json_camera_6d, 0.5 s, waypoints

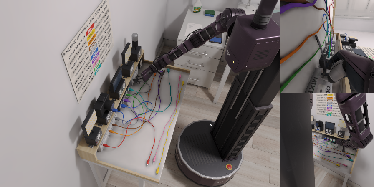R -17 -86 1633, -78 26 57, -30 65 -70, 10, tips 12 24 104, 13 56 105, 6 36 61, -8 33 54, -18 32 48. Base. Camera 2048, 0 -62 -78
{"arm": {"position": [-0.017, -0.086, 1.633], "rotation": [0.549, 0.717, 0.429, -0.296, 0.647, -0.703], "gripper": 0.010, "thumb": [0.012, 0.024, 0.104], "index": [0.013, 0.056, 0.105], "middle": [0.006, 0.036, 0.061], "ring": [-0.008, 0.033, 0.054], "little": [-0.018, 0.032, 0.048]}, "base": [0.000, 0.000, 0.000]}

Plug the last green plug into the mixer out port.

{"arm": {"position": [0.021, -0.108, 1.595], "rotation": [0.506, 0.774, 0.380, -0.438, 0.611, -0.660], "gripper": 0.009, "thumb": [0.013, 0.024, 0.104], "index": [0.012, 0.055, 0.105], "middle": [0.006, 0.036, 0.062], "ring": [-0.008, 0.034, 0.055], "little": [-0.018, 0.033, 0.050]}, "base": [0.000, 0.000, 0.000]}
